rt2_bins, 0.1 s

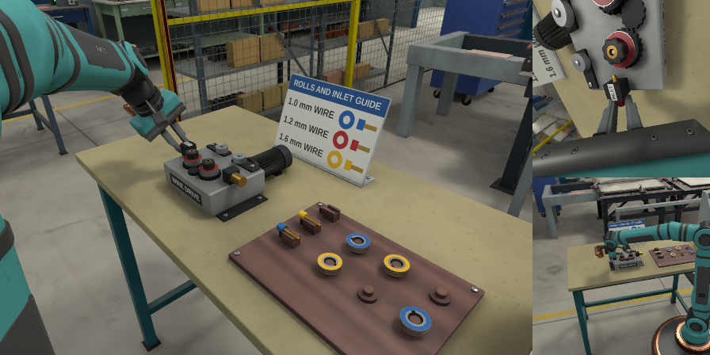R 422 538 68, 46 8 -88, -87 -15 -47, 14. Camera 174 -250 443, 45 74 -51, 85 -53 -2

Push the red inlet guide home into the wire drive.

0 128 128 128 128 128 128 255
